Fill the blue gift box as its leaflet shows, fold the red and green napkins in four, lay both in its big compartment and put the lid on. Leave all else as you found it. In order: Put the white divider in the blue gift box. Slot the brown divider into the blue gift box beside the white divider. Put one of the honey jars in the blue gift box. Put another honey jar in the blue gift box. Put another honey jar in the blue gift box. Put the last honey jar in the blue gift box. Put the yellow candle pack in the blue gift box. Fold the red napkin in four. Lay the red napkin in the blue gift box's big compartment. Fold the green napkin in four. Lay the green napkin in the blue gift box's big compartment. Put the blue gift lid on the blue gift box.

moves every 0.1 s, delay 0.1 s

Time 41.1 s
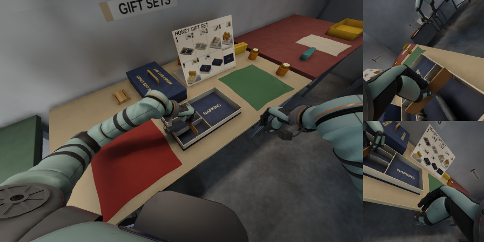C555 R569592308500600500496500600013t512526604i518552606m503552605e615589243 L504609327512599507413514452000t513468604i517458605m505459605e412594295

L500498499501497499500
L500499498500498499500
hold
hold
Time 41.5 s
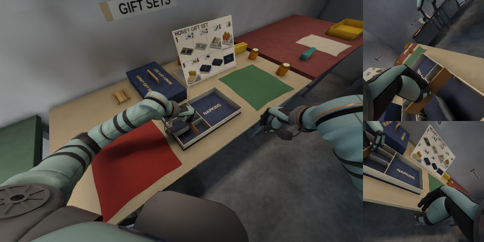C555 R569592308500600500496500600013t512526604i518552606m503552605e615589243 L504609327513599508415515450000t513468604i517458605m505459605e412595294

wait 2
L500499499500500501500
L500500499499499501500
L499501499
L499503500500500500500
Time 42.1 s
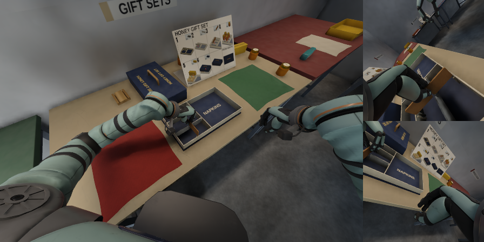C555 R569592308500600500496500600013t512526604i518552606m503552605e615589243 L504609327513599507415514449000t513468604i517458605m505459605e412595294

L499505500
L500505499
L500503498
hold
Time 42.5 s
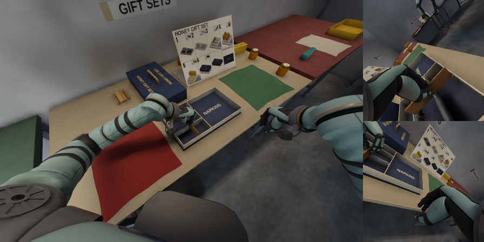C555 R569592308500600500496500600013t512526604i518552606m503552605e615589243 L504611327513599507415514449000t513468604i517458605m505459605e412596293

L499501499
hold
Lt502481492i499513494m499508496
Lt501493498i500504498m499503499
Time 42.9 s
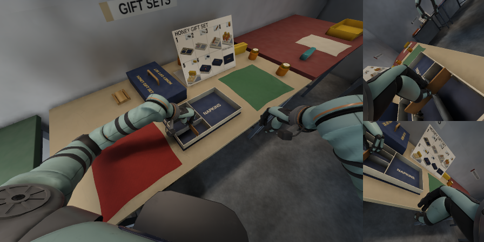C555 R569592308500600500496500600013t512526604i518552606m503552605e615589243 L504611327513599507415514449000t513468604i517458605m505459605e412597293

L499499499t500501500i500499500m500499500
Lt500501500i500499500
Lt500502500i500498500m501498500
Lt500502500i500498500m501498500
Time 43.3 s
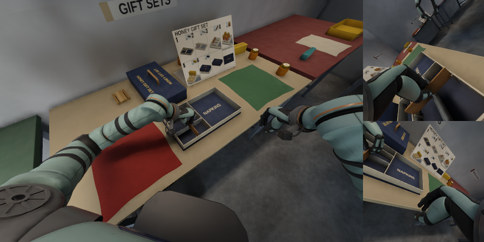C555 R569592308500600500496500600013t512526604i518552606m503552605e615589243 L504611327513599507415514449001t513470604i517456605m505457605e412597293

Lt500505499i500491500m501492500
Lt500505500i500492500m500492500
Lt500503501i500494500m499493500
Lt500499501
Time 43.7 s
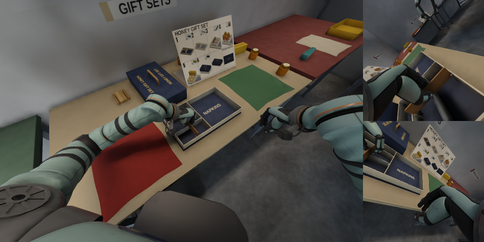C555 R569592308500600500496500600013t512526604i518552606m503552605e615589243 L504612327513599507415514449011t513474604i517450605m505451605e412597293

Lm499499500
hold
L500498499m499500500
L500497499
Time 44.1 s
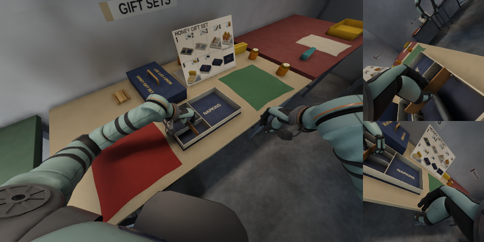C555 R569592308500600500496500600013t512526604i518552606m503552605e615589243 L504612327513599507415514449013t513473605i517448605m504448605e412597293

L500496499
L499489499
L499483498
L497487493
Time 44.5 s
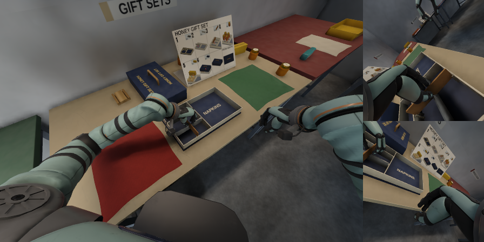C555 R569592308500600500496500600013t512526604i518552606m503552605e615589243 L504610327513599507415514449013t513473605i517448605m503448605e412595294

L495494488
L495501489
L497507493
L499510497
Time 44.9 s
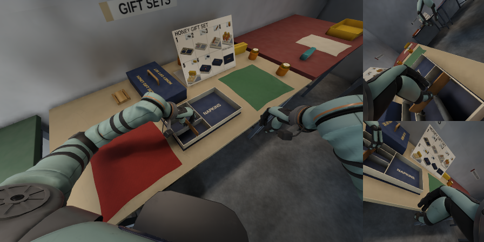C555 R569592308500600500496500600013t512526604i518552606m503552605e615589243 L502607323513599507415514449013t513473605i517448605m503448605e410594294

L499511499
L499511499
L500511499m500499501e502509492
L500510499m500499501
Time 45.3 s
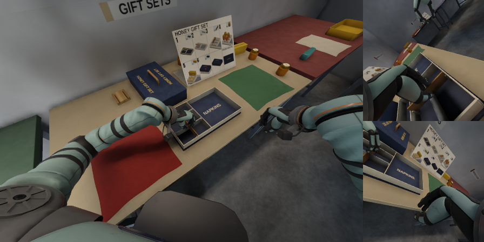C555 R569592308500600500496500600013t512526604i518552606m503552605e615589243 L502611323513599507415515449013t513473605i517448605m503448605e409597292

L499508499
hold
hold
hold
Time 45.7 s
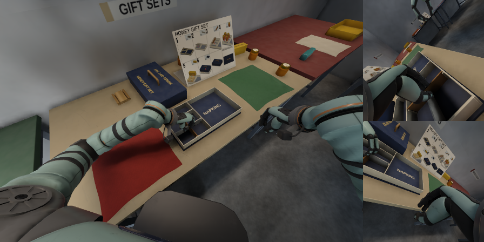C555 R569592308500600500496500600013t512526604i518552606m503552605e615590243 L502614323513599507415515449013t513473605i517448605m503448605e410599290

L500503499
L500504499
L500505499
L499505499m501499502
L499506499m501498503
hold
Lm500498503
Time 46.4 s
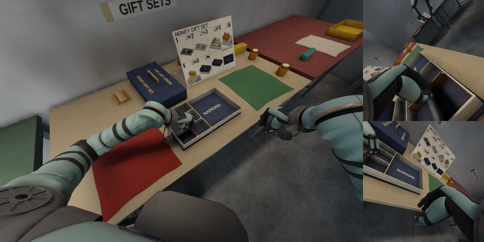C555 R569592308500600500496500600013t512526604i518552606m503552605e615590244 L502614323513599508415516449013t513473605i518448605m504448604e410599290

Li501499500
Lm500498503
hold
Lm500497504
L499494500t500506500i500493501m500491504
L499485499t500512500i500488500m500486503
L489480501499497498500t500517500i499484500m500482500
L470478504499492495500t500519500i499483500m500484498
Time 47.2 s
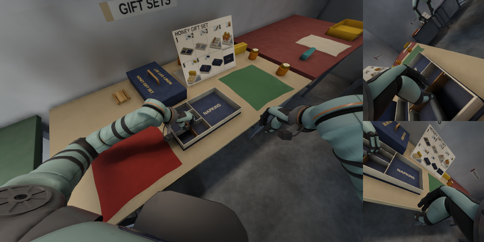C555 R569592308500600500496500600013t512526604i518552606m503552605e615589243 L502611323513599507415515449024t513478605i518442606m504441608e410597291

L455481506499489493500t500519500i500483500m500484498
L448487507499487491500t500516500i500486500m500486498e458493466
L446492509499486491500t500511500i500490500e460495458
L447494510499486491500e464493457
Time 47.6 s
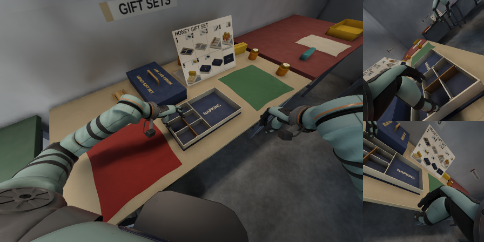C555 R569592308500600500496500600013t512526604i518552606m503552605e615589243 L482603326523597509428523434070t512502605i518419606m504419605e390592277

L447494509499485491500e469492456
L446494507499485491500e474493455
L446493506499485491500e480494454
L446493504498485491500e485495455
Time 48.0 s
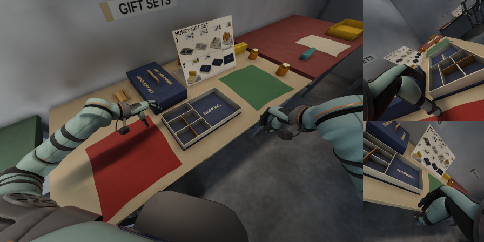C555 R569592308500600500496500600013t512526604i518552606m503552605e615589243 L462601330533594512445530422077t512505605i518416606m504416605e380589262

L446493501498484490500e489497455
L446494499499484490500e494500456
L447494497499484491500e498501459
L449494494499484491500
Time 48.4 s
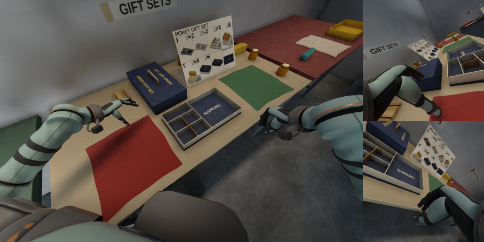C555 R569592308500600500496500600013t512526604i518552606m503552605e615590243 L439598331544588519469534411077t512505605i518416606m504416605e375587243

L450494492499484490500
L451493490498484490500
L452493489498484490500
L453494487499484490500e508502469
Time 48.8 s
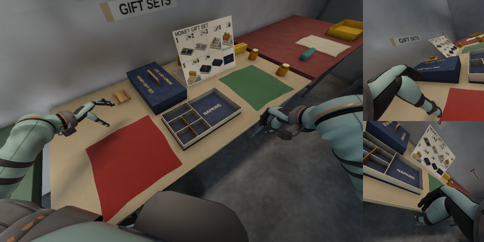C555 R569592308500600500496500600013t512526604i518552606m503552605e615590243 L418595328551582528496535406077t512505605i518416606m504416605e375586226

L453494486499483490500e510503473
L453494486498484490500e508501476
L453494486498484490500
L454493485499484490500
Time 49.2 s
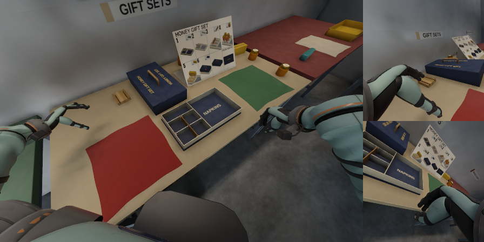C555 R569592308500600500496500600013t512526604i518552606m503552605e615590244 L397592324555574539523531408077t512505605i518416606m504416605e378586214

L455493485499484490500
L455493486498484490500
L454493486498484490500
L455493486499484490500
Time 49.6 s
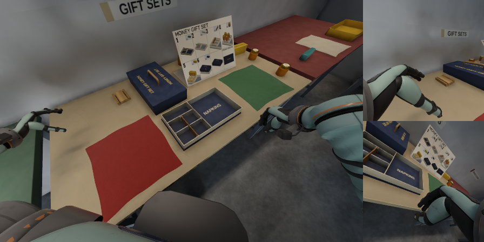C555 R569592308500600500496500600013t512526604i518552606m503552605e615590244 L377589318555566550549523416077t512505605i518416606m504416605e380583207

L455493486499484491500
L455492486499484491500e499493495
L456492486499485490500
L457493486498485490500
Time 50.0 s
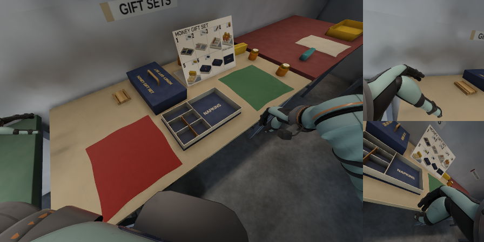C555 R569592308500600500496500600013t512526604i518552606m503552605e615590244 L354586312551558563572511432077t512505605i518416606m504416605e379579203

L462494488498486492500
L471494490499489494500
L483495494500493496500
L493498497
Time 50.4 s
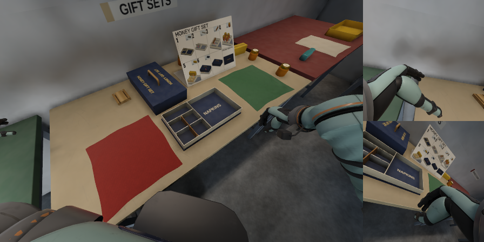C555 R569592309500600500496500600013t512526604i518552606m503552605e615590244 L340584308546555570583501445077t512505605i518416606m504416605e378575203

hold
hold
hold
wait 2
L502498499
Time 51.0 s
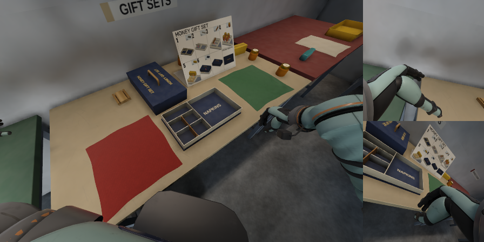C555 R569592309500600500496500600013t512526604i518552606m503552605e615590244 L338584307545554571585500447077t512505605i518416606m504416605e378574203

hold
hold
L501498498
hold
B501499499
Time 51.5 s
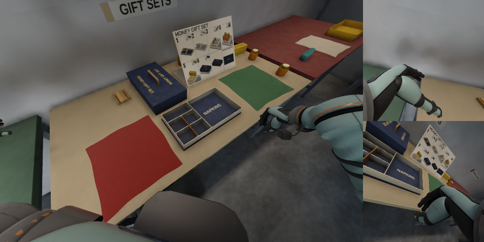C555 R569592308500600500496500600013t512526604i518552606m503552605e615590244 L338583307545554571585500447077t512505605i518416606m504416605e378574202

B506495493
B516486482
B527476470
B536468460
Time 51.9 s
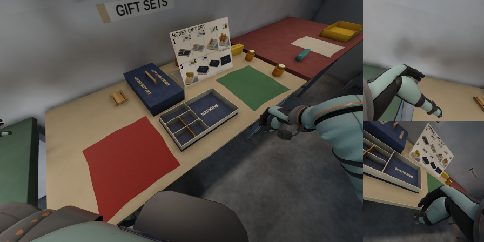C554 R570591309501600501496499600013t512526604i518552606m503552605e620590245 L339584308545553572585500447077t512505605i518416606m504416605e382574207

B541464454
B542462452
B540464455
L498499496 B534470461
